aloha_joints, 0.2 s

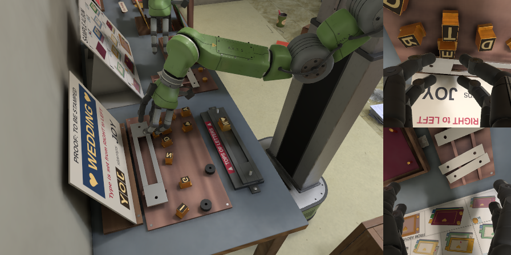R joints 9 -26 81 56 122 145 48, 460 -257 149, -1 0 -100, 42 91 0, 126, tips 18 -74 147, 18 74 147, -18 74 147, -18 -74 147. L joints -23 9 19 73 17 -91 -40, 604 19 48, 45 -1 -89, 2 100 0, 32, tips 18 24 146, 18 -24 146, -18 -24 146, -18 24 147. Torso joints 783. Base. Camera 727 585 633, -28 -63 -72, -92 40 1
[-0.407, 0.159, 0.336, 1.280, 0.296, -1.595, -0.702, 0.25, 0.018, 0.024, 0.146, 0.018, -0.024, 0.146, -0.018, -0.024, 0.146, -0.018, 0.024, 0.147, 0.152, -0.448, 1.414, 0.974, 2.131, 2.531, 0.845, 1.00, 0.018, -0.074, 0.147, 0.018, 0.074, 0.147, -0.018, 0.074, 0.147, -0.018, -0.074, 0.147, 0.783, 0.000, 0.000, 0.000]

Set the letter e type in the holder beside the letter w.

[-0.406, 0.166, 0.311, 1.256, 0.272, -1.541, -0.718, 0.25, 0.019, 0.023, 0.146, 0.018, -0.024, 0.146, -0.018, -0.024, 0.146, -0.018, 0.023, 0.146, 0.152, -0.449, 1.414, 0.974, 2.131, 2.531, 0.845, 1.00, 0.018, -0.074, 0.147, 0.018, 0.074, 0.147, -0.018, 0.074, 0.147, -0.018, -0.074, 0.147, 0.783, 0.000, 0.000, 0.000]
